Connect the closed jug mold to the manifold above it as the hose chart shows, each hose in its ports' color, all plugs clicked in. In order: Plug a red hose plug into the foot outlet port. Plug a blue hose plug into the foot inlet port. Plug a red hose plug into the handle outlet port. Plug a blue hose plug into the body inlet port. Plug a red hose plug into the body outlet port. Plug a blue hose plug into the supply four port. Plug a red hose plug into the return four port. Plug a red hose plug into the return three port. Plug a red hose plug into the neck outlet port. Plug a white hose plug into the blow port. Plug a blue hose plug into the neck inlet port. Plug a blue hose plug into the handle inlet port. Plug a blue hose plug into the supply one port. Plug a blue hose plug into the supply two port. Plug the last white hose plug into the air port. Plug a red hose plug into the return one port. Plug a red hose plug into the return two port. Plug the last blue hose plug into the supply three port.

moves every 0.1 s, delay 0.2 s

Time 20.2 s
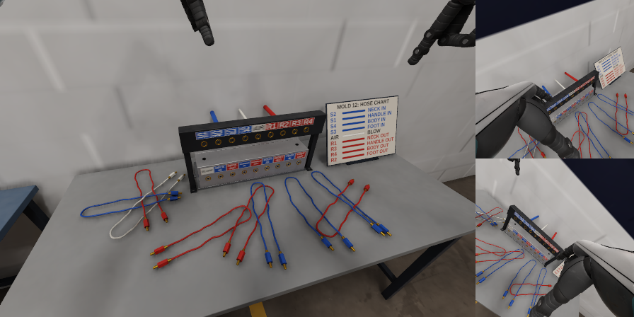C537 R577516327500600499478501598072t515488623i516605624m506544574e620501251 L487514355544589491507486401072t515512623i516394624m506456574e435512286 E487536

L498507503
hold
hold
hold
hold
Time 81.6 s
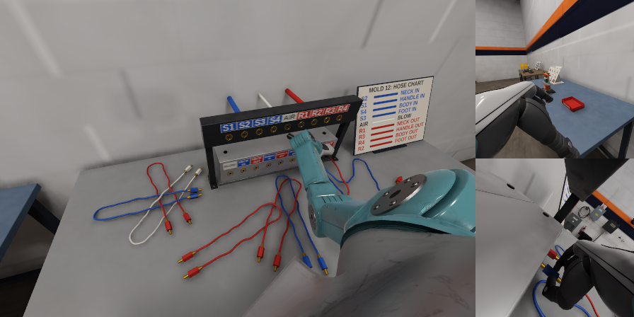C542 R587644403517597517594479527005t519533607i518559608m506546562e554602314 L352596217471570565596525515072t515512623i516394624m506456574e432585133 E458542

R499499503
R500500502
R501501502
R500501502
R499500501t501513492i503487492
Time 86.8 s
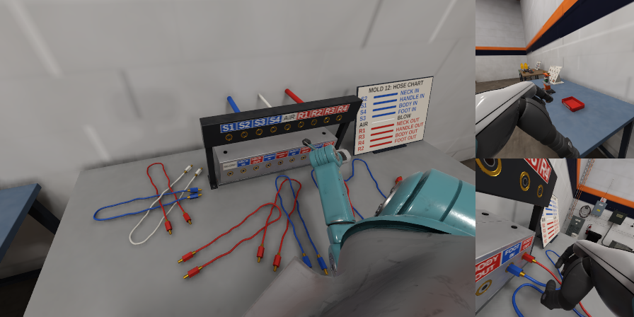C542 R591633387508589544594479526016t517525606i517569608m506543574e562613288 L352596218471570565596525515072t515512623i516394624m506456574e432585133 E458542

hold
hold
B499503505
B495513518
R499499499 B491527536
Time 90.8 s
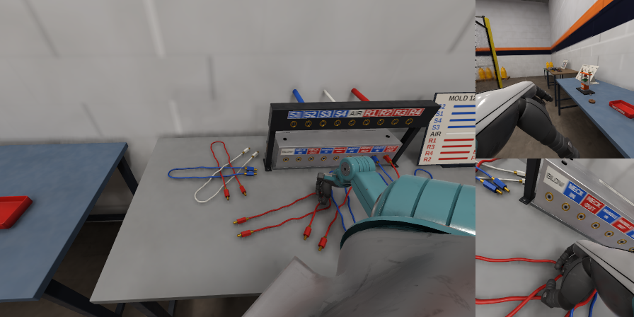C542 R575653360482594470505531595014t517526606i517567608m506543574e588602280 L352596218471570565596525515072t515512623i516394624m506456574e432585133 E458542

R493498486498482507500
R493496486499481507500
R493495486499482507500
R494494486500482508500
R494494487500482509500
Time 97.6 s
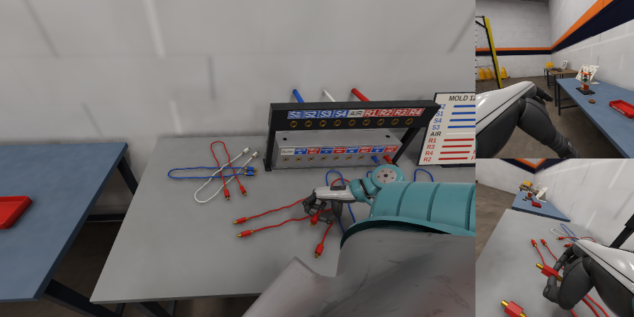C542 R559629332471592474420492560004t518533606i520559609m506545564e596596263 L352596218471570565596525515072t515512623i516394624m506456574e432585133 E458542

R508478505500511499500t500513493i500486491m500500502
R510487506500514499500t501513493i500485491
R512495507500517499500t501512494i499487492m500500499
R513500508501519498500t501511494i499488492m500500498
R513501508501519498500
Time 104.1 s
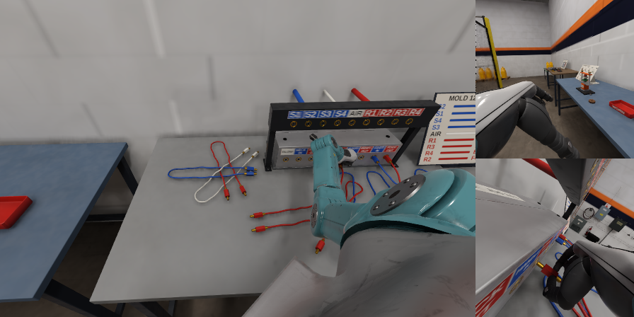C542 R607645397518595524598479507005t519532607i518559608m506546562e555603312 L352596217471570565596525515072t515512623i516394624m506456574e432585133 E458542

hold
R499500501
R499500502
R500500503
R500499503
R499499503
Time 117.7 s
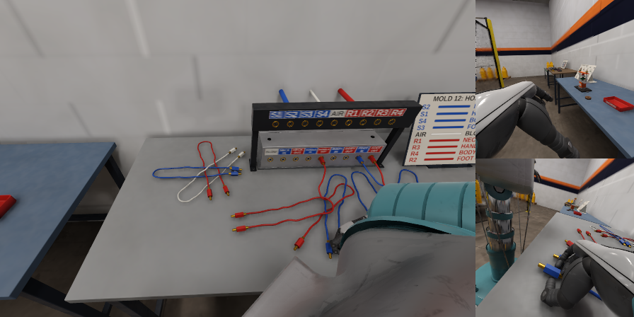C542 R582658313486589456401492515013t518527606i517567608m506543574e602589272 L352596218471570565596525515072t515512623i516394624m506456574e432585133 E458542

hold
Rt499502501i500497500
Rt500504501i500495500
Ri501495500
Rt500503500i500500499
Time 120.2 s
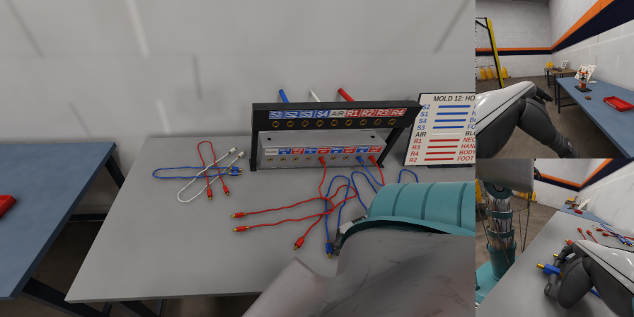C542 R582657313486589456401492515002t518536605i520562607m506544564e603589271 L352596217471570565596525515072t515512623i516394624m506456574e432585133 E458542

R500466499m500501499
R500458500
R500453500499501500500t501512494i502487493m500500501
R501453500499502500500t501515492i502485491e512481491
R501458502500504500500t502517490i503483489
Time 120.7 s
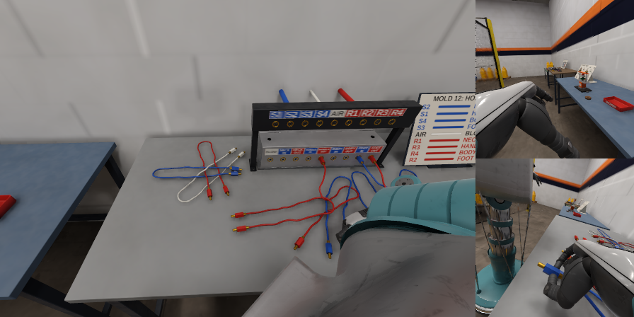C542 R582640313486589456401492515003t519535605i519562607m506545562e607582266 L352596218471570565596525515072t515512623i516394624m506456574e432585133 E458542

R502466504500507500500t502519489i504481488
R503476506500511499500t503521487i505479486
R504485508500514499500
R506493510500517499500t503522487i505478485
R506499512500518498500
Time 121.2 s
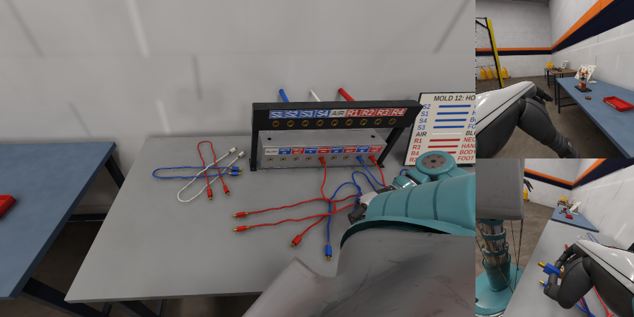C542 R583622315482589458404494528002t519536605i518562607m506545562e610576261 L352596217471570565596525515072t515512623i516394624m506456574e432585133 E458542

R506501512501519497500e493509490
R506501512501519498500t502517490i504481488m500500499e489515489
R506502511501520498500t501513494i503484491m500501498
R505502511501520497500t501509496i503488493
R505501512501519497500t501509496i500488493m500500499
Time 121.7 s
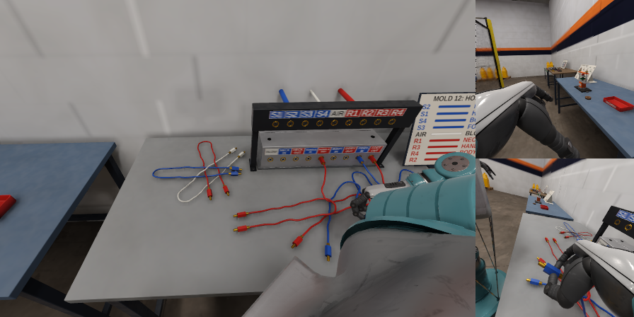C542 R586621321472590467419497559002t519536605i518562607m506545562e607581256 L352596218471570565596525515072t515512623i516394624m506456574e432585133 E458542

R505501512501519498500m500499501
R506501511501519498500
R506501511501519498500
R505501511501519497500
R505501511501519497500
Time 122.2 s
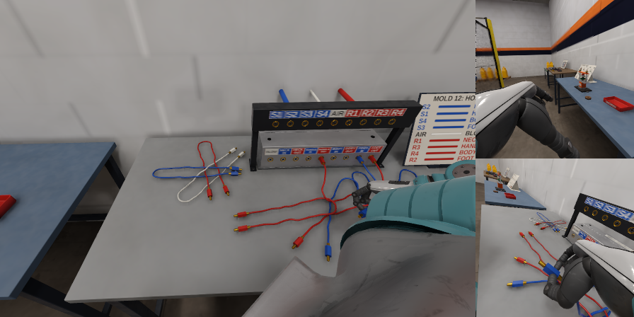C542 R589622328466592480448499585003t519535606i518562607m506545562e604583250 L352596217471570565596525515072t515512623i516394624m506456574e432585133 E458542

R505500511501519498500
R505501511501519498500
R505501511501519497500
R504501511501519497500
R504501511501519498500
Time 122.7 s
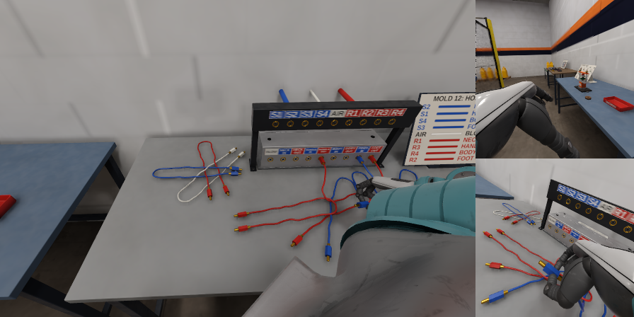C542 R591623334466594492477500597003t519535606i518562607m506545562e600585246 L352596217471570565596525515072t515512623i516394624m506456574e432585133 E458542

R504501511501519498500
R505501511501520497500
R505501512501520497500t501511494m500500501
R504501512501519498500e494507501
R504501512501519498500t501512494i503487493
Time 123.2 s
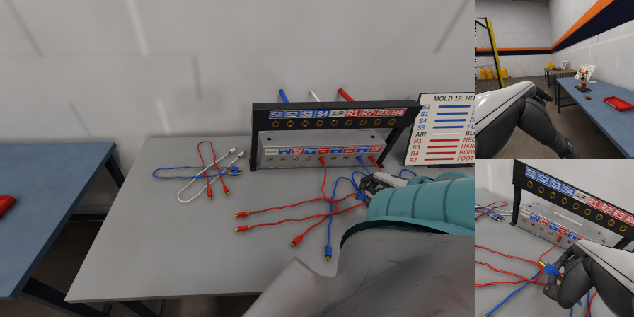C542 R594623341470595505513499599003t519535606i518562607m506545562e596589244 L352596217471570565596525515072t515512623i516394624m506456574e432585133 E458542

R504501511500519497500t500510495i502489494
R504501511500519497500
R504501511501519497500t501512494i502487492
R504501512501519498500t501515492i503485491
R504501512501519498500t501512494i503487492
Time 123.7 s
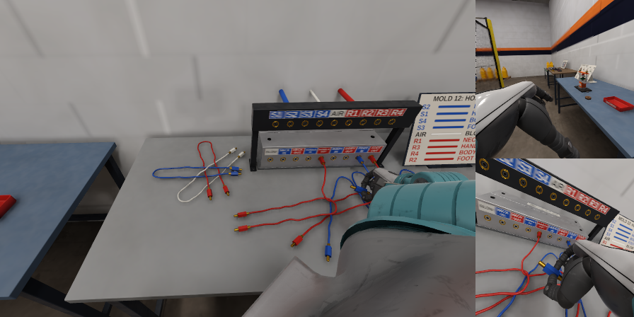C542 R597624347477596515547497588003t518535606i518562607m506545563e591596248 L352596218471570565596525515072t515512623i516394624m506456574e432585133 E458542

R504501512500519497500t501510496i502489494
R504501512500520497500
R504501512501520497500t501511495i501488493
R504501512501519497500t501512494i501487492
R504501512500519497500t501510495i501488493
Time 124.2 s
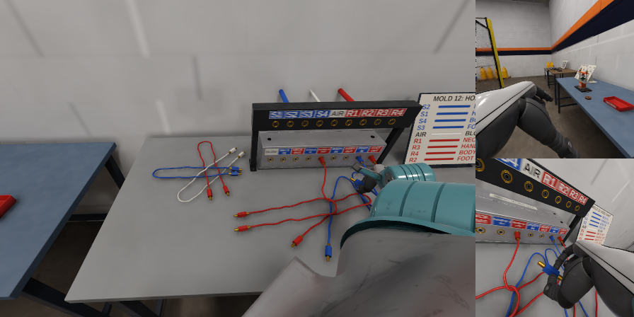C542 R599624354488597523575493566003t519535606i519562608m506545563e583605258 L352596218471570565596525515072t515512623i516394624m506456574e432585133 E458542

R504501512500519497500i501489494e480513529
R503501512500519497500e480511529
R503501512500519497500e484507528
R504502513501519497500t501512493i503487492e487504528
R504504514501518498500t500510495i502489494
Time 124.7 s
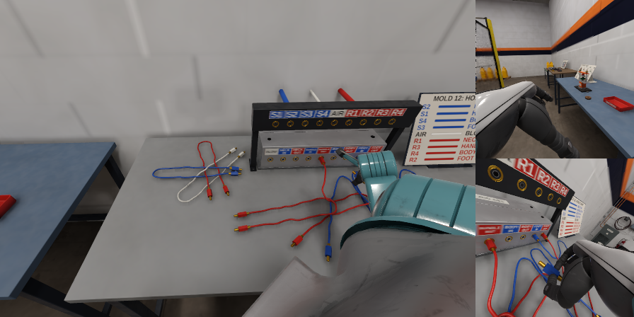C542 R602625360502597525593489536003t519535606i518562607m506545563e574611273 L352596217471570565596525515072t515512623i516394624m506456574e432585133 E458542

R503506517500516498500
R502511520500513498500
R501517524500510498500t501511495i503488493
R500523528500506499500t501514493i503486491
R499525531500503500500t502516491i504483489
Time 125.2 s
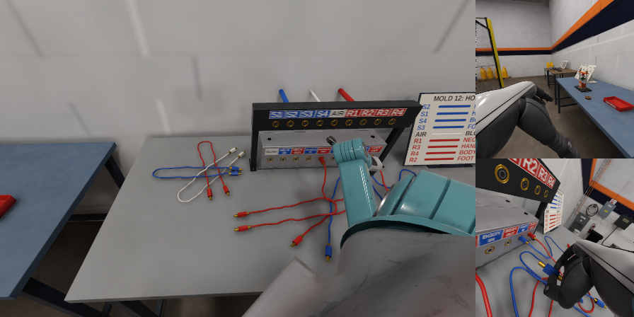C542 R604629369513596524599485507003t518535606i518562607m506545563e568611288 L352596217471570565596525515072t515512623i516394624m506456574e432585133 E458542

R499526531501501500500t502519489i503481487
R499523528t503521487i505480486
R499518522t502523485i505478484
R499512516
R499507510
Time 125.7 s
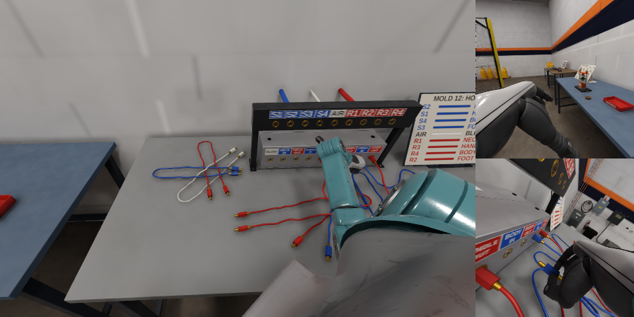C542 R604642386514596524599485503003t519535606i518562607m506545563e564607301 L352596217471570565596525515072t515512623i516394624m506456574e432585133 E458542

R499503506500500500500t503522486
Rt502519489i504481487m500500499
Rt501515492i503484490m500501498
Rt500511495i502488493
Rt500510495
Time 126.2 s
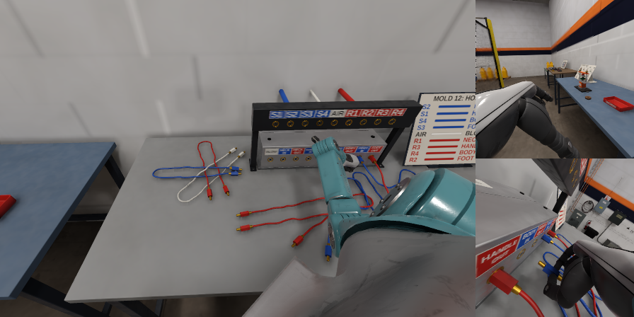C542 R604644389515596524599484503003t519535606i519562607m506545562e563606304 L352596217471570565596525515072t515512623i516394624m506456574e432585133 E458542

Ri501489493m500499501
hold
R500501501
R500501504
R500500509499499500500
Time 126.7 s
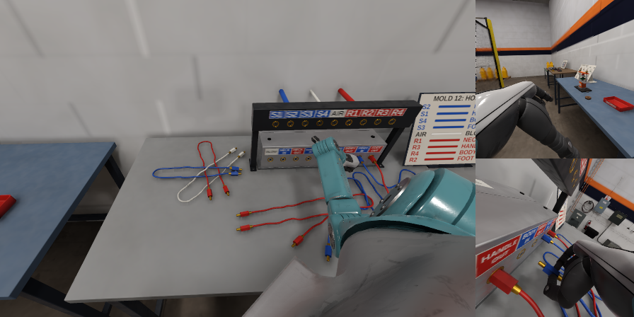C542 R604644389514596524599485503003t518535606i518562607m506545562e563606304 L352596217471570565596525515072t515512623i516394624m506456574e432585133 E458542

R499500515498499500500
R498500517498499500500
R498500514498499500500
R499500510m500500501
R500500505
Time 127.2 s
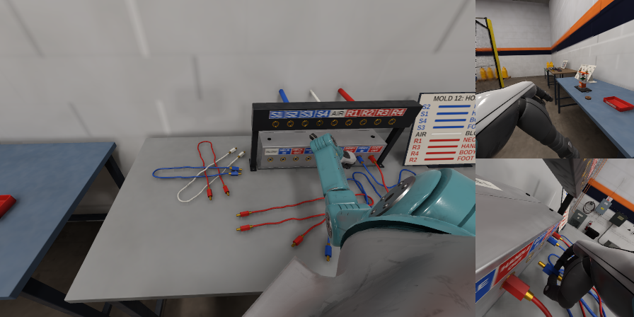C542 R603645395514597521599485504003t518535606i518562607m506545562e562602311 L352596217471570565596525515072t515512623i516394624m506456574e432585133 E458542

R500500503
hold
hold
hold
R500500500
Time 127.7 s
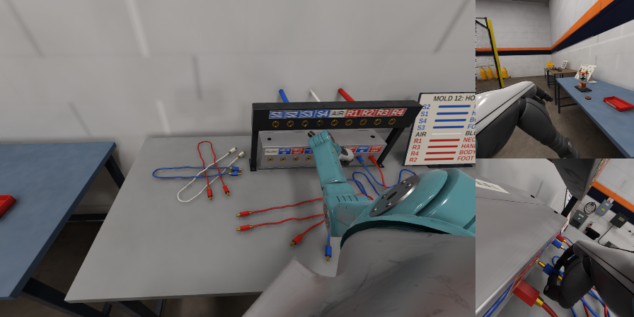C542 R603645397514597521599485505003t518535606i518562607m506545563e562601313 L352596217471570565596525515072t515512623i516394624m506456574e432585133 E458542

R499500501
R499500503
R500499504
R500499503
R499499502
R500500502
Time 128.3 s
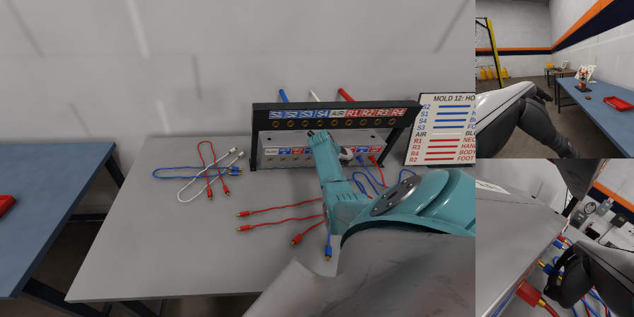C542 R603645398514597521599485505003t518535606i518562607m506545563e562600314 L352596217471570565596525515072t515512623i516394624m506456574e432585133 E458542

R501501502
hold
R500500502
Rt501511494i503488493
Rt501514493i503485491
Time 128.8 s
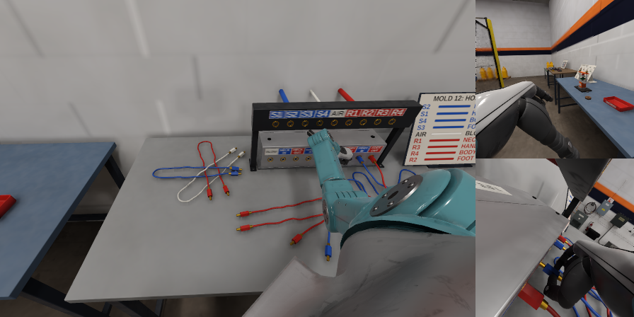C542 R603645399514597521599485505003t518535606i518562607m506545563e562599315 L352596218471570565596525515072t515512623i516394624m506456574e432585133 E458542

Rt502517491i504483489
R499500501t502519489i503481487
Rt503521487i504479486
Rt503523485i505478484
hold
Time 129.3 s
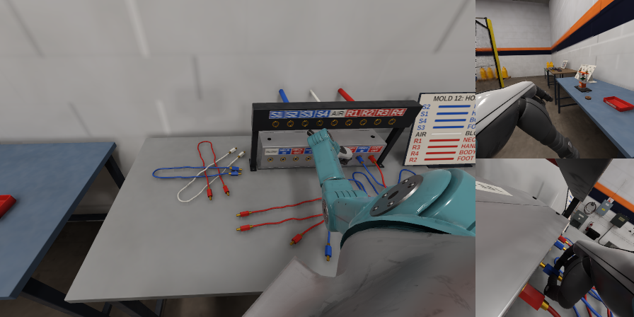C542 R603645399514597521599485505003t518535606i518562607m506545563e562599315 L352596218471570565596525515072t515512623i516394624m506456574e432585133 E458542

hold
R499499502
R499498504500501500500
R499498507501502500500
R499498508502502500500
R499498507
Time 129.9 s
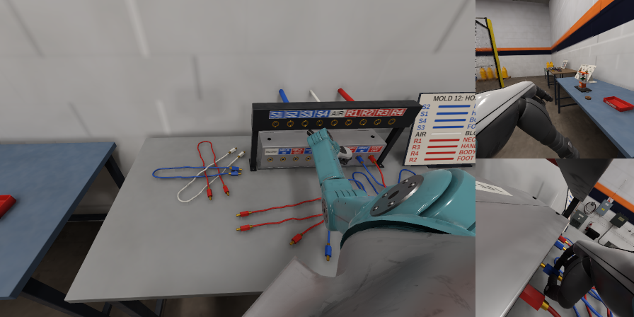C542 R603645400514597520599485503003t518535606i518562607m506545563e561598317 L352596218471570565596525515072t515512623i516394624m506456574e432585133 E458542

hold
hold
R499498505501500500500
R499498506501501502500
R500499507501501504500
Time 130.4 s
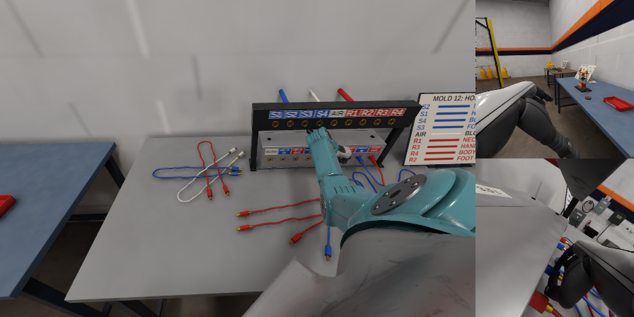C542 R603644401514597521599485501003t517535606i518562607m506545563e561598318 L352596218471570565596525515072t515512623i516394624m506456574e432585133 E458542

R500499509501501498500
R499497510501502494500
R499498510500502500500
R499499511500501508500
R499498510502500502500t506523484i505477485
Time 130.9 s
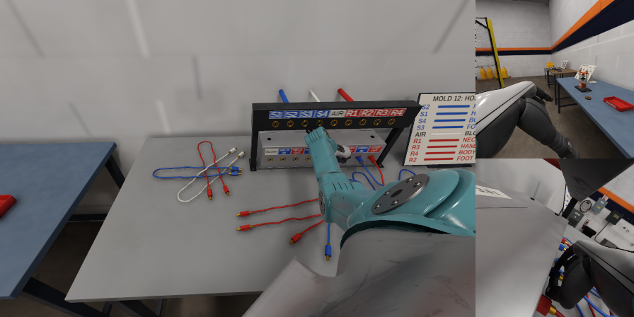C542 R603644402518596521598482498003t515536606i518562608m506545563e560596321 L352596218471570565596525515072t515512623i516394624m506456574e432585133 E458542

R499497508504500493500
R498498506507499495500
R499498505511498502500
R499499504513497503500
R499499503513496501500
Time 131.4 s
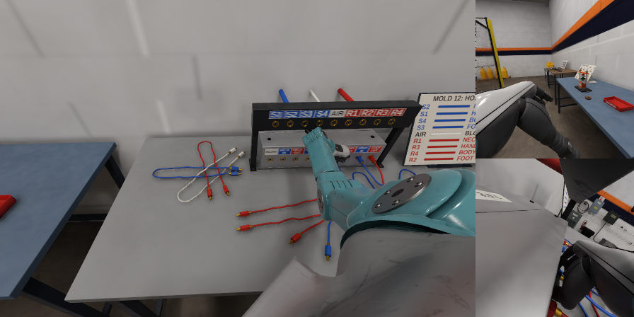C542 R603645404517594530599483497002t513536606i518562609m506545563e560598318 L352596218471570565596525515072t515512623i516394624m506456574e432585133 E458542

R499498503509497501500
Ri505476483
hold
R499498504
Rt506517489i504481488
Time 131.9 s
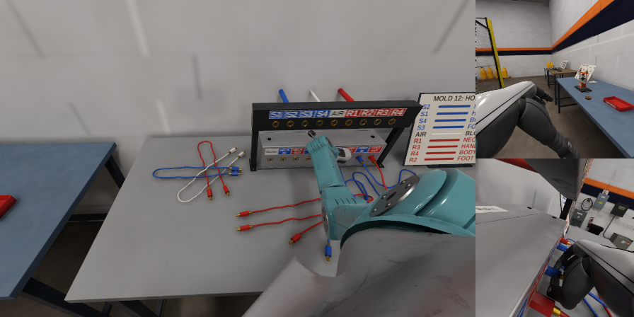C542 R603645404515590541599485498002t514536606i518562609m506545563e561602312 L352596218471570565596525515072t515512623i516394624m506456574e432585133 E458542

R499498502t502506497i501493497
R499499499t500499500i500501500e505501496
Re504501497
Rt500498500i500502500
R500500499t500497500i500502500
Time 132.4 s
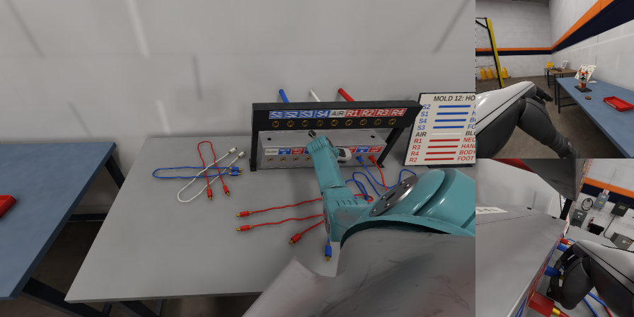C542 R603644403514590542599485498004t514536606i518564609m506545563e562602311 L352596218471570565596525515072t515512623i516394624m506456574e432585133 E458542

R500500497t500492501i500505499m500499502
R500499491t501488501i499505499m500499505
R499497484t502487501m500498507
R499492474t503487501m500499507
R500485467m500500506
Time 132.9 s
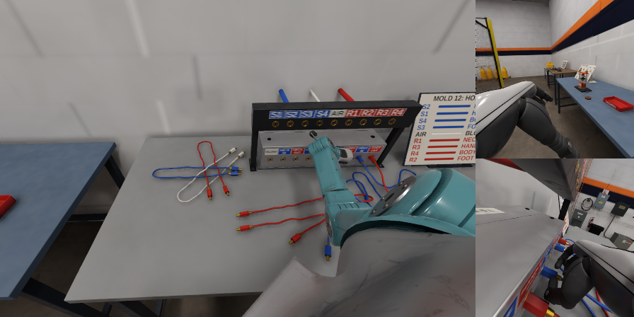C542 R603643400514590542599485498014t515527606i517569608m506544567e563604307 L352596217471570565596525515072t515512623i516394624m506456574e432585133 E458542

R502480462t501497500i500499500
R502478462t500503500
R502481470499500500500t499505500m500500501
R501487480
R501494491
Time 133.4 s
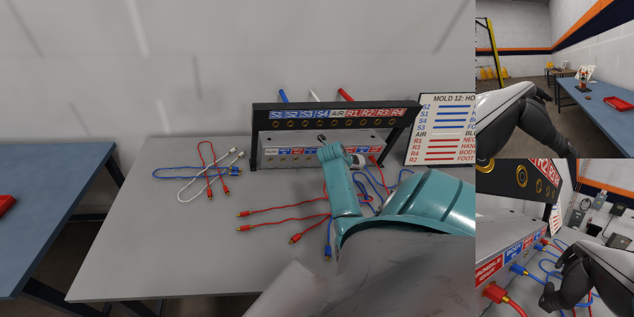C542 R603633381514590542599485499018t517523607i517569608m506543574e565611291 L352596218471570565596525515072t515512623i516394624m506456574e432585133 E458542

R501499497
hold
hold
hold
B498497496
B491488486
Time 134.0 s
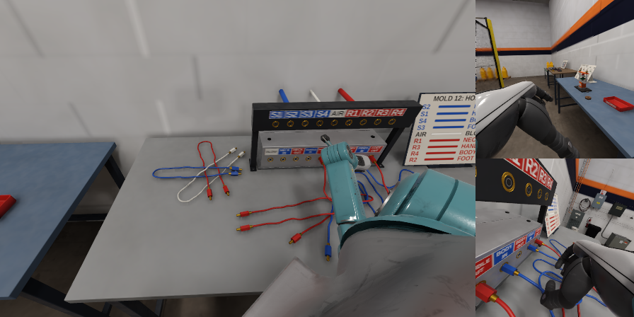C542 R603632379514590541599485499017t517524607i517569608m506543574e565611289 L352596217471570565596525515072t515512623i516394624m506456574e432585133 E458542

B482475472
B474465460
B469459453
B468458451
B471461455
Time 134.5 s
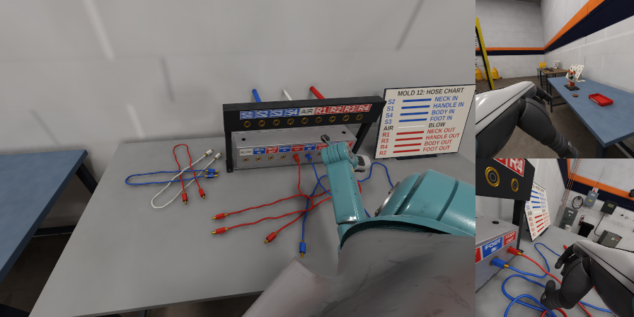C542 R603632379514590541599485499017t517524607i517569608m506543574e565611288 L352596217471570565596525515072t515512623i516394624m506456574e432585132 E458542

B477469464
B486480477
hold
hold
hold
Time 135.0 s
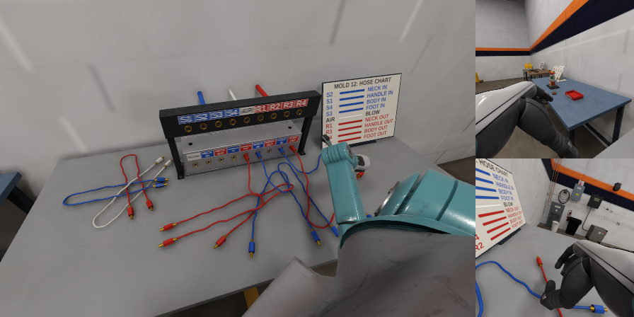C542 R603633379514590541599485499017t517524607i517569608m506543574e565611289 L352596217471570565595526515072t515512623i516394624m506456574e432585133 E458542

hold
hold
hold
hold
R495501501500498500500t500501500i500499500
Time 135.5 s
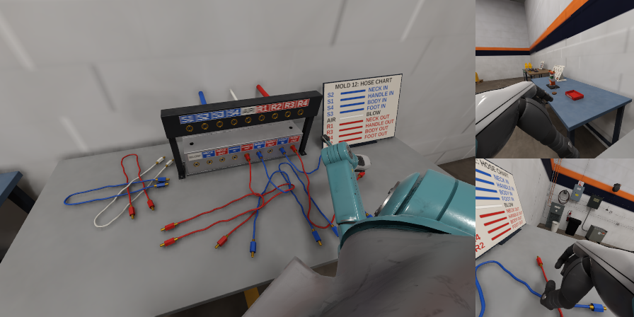C542 R603632379514590541599485499017t517524607i517569608m506543574e565611289 L352596217471570565596525515072t515512623i516394624m506456574e432585133 E458542

R489502503499495500500t500501499i500497499
R479504506498491500500t501507497i502491496m500500498
R469505508498488501500t500500499i500499500m500500501
R459506509498484501500t500500501i499502501m500500501
R453507510498482501500i499505502
